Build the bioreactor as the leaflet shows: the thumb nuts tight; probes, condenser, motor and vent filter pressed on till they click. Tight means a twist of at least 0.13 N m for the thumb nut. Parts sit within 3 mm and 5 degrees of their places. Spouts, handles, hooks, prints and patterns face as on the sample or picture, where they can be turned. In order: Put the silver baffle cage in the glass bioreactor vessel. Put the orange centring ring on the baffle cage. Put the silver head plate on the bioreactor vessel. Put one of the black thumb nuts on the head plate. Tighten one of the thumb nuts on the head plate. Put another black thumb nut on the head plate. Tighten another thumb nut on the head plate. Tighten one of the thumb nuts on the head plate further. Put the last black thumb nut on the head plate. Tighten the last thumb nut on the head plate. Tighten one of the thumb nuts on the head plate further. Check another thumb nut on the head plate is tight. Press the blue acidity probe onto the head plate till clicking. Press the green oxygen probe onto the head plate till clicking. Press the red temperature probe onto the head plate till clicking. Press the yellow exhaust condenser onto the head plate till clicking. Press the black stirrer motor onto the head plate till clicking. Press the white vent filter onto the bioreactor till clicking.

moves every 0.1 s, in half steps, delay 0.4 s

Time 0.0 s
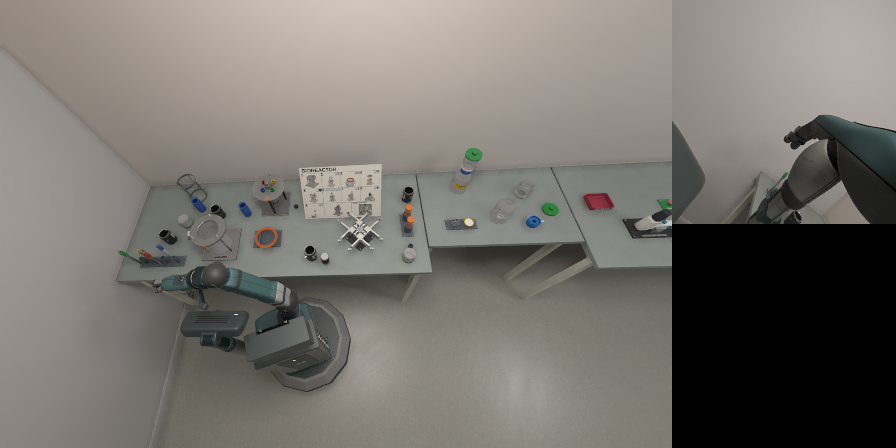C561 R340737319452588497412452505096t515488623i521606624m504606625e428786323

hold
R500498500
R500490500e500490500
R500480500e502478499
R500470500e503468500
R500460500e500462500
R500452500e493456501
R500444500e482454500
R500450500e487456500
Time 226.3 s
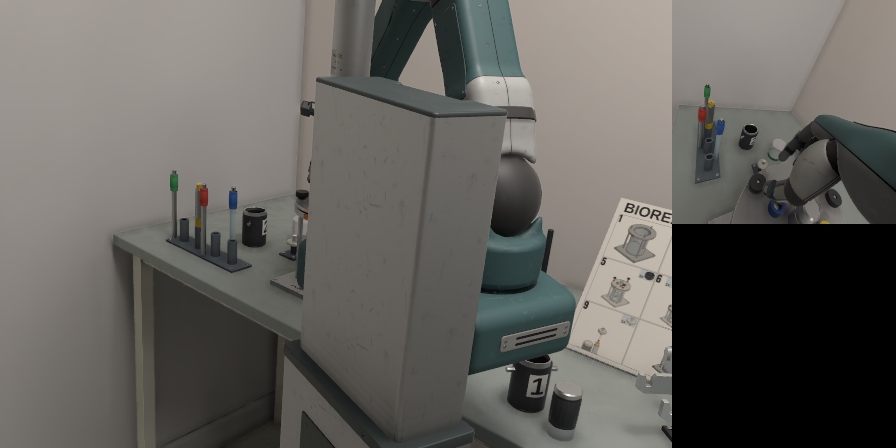C519 R496588590469595510496488599019t515523625i516571625m506544574e541483497

R535484512511478473500
R537490512511480473500
R537494512509480473500
R537500514509480473500
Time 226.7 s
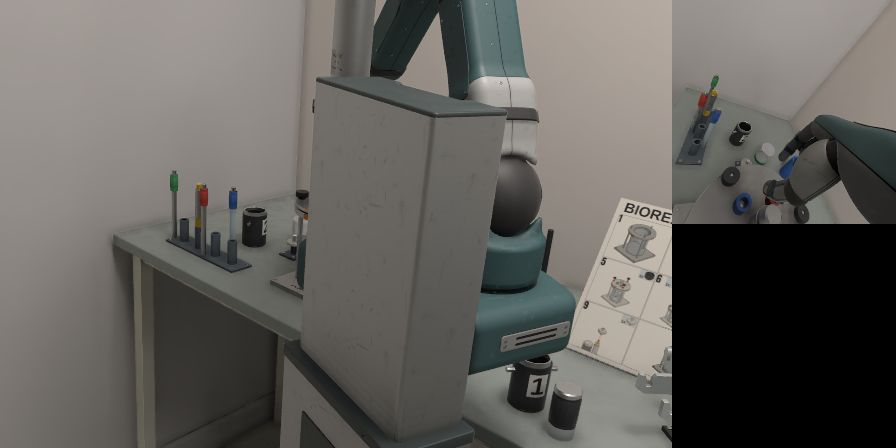C519 R503583593486598514478483596019t515523625i516571625m506544574e543482494

R537504514509478471500
R535514512509478471500
R531520509509478473500
R527528507509478473500
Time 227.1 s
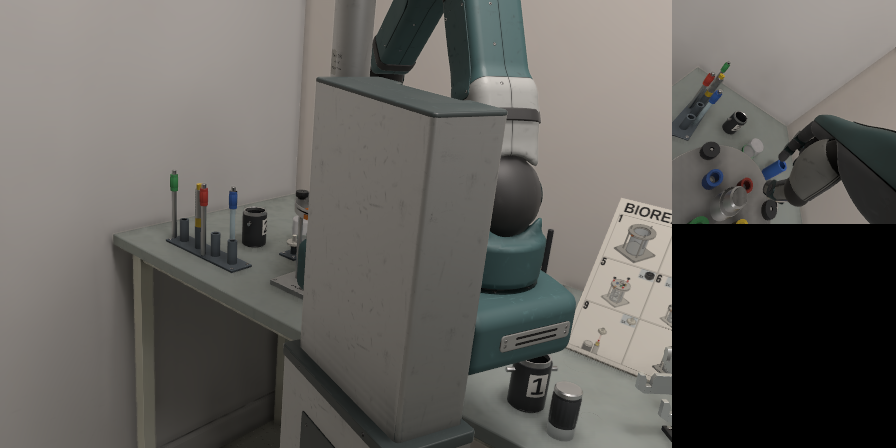C519 R511582595503598521460482590019t515523625i516571625m506544574e545481493

R521532506509478473500
R516536504507476475500
R510538501507476475500
R506536501509476475500
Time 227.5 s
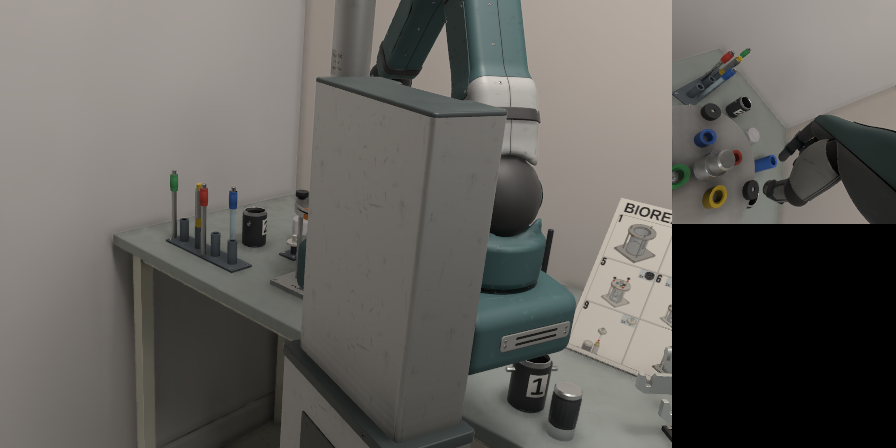C519 R518585598519594529443486581019t515523625i516571625m506544574e546482495

R502536498509478477500
R500534498506484485500
R500532498501492490500
R500520500500496496500
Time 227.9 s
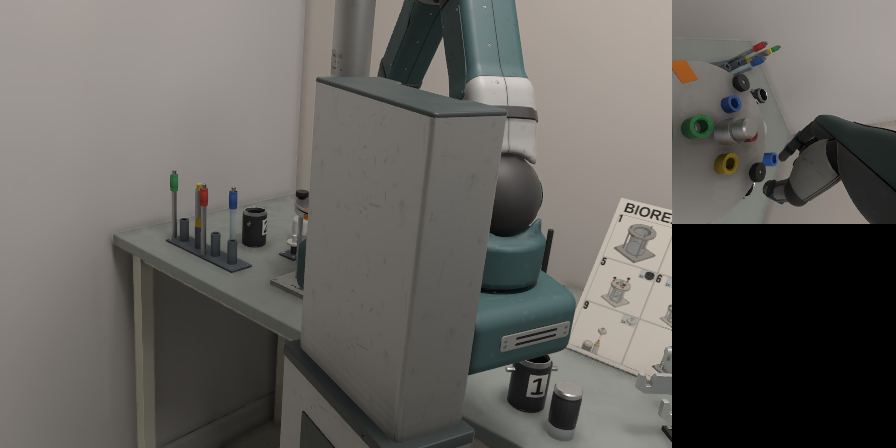C519 R522592599531587539428495569019t515523625i516571625m506544574e545484500

hold
hold
hold
hold
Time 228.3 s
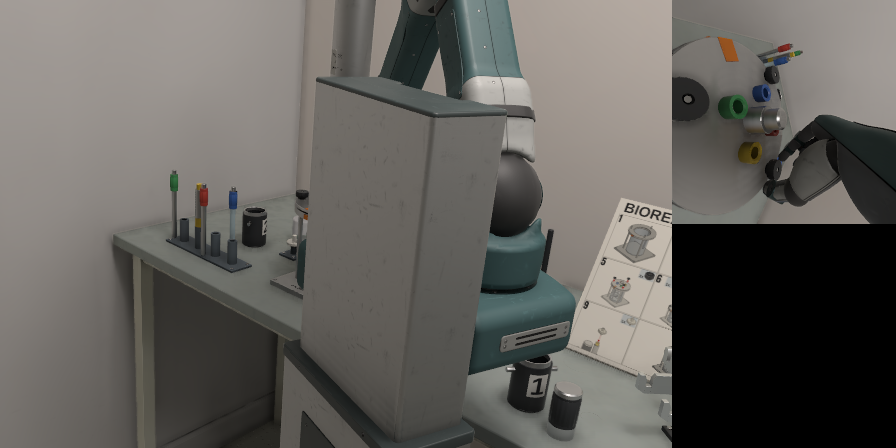C519 R522599599535582545421501561019t515523625i516571625m506544574e544487504

Rt500505500i499495500
R500498500
Rt500505500i500495500
R500498500t500505500i500495500
Rt500505500i501495500
Rt500500499i500495500
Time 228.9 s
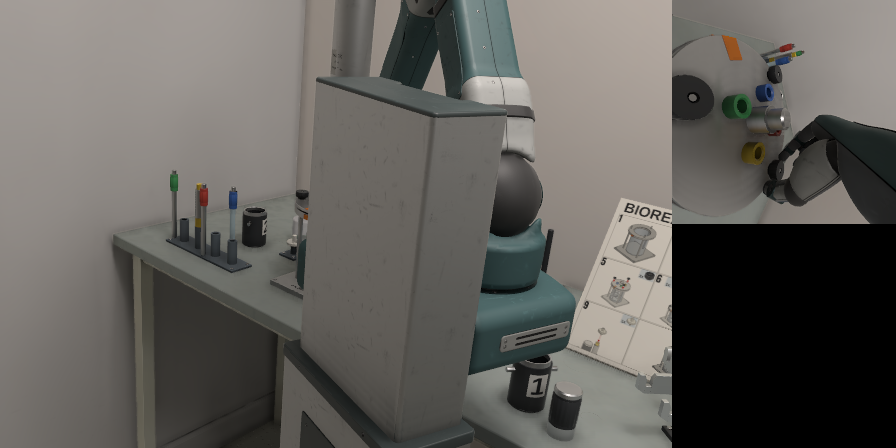C519 R522599599535582545421501561018t515524625i515570625m506544574e543487505

Rt500509497i501492497
Rt502524491i504478491m500500497
Rt504538483i507466482
Rt505540481i507464481m500500497
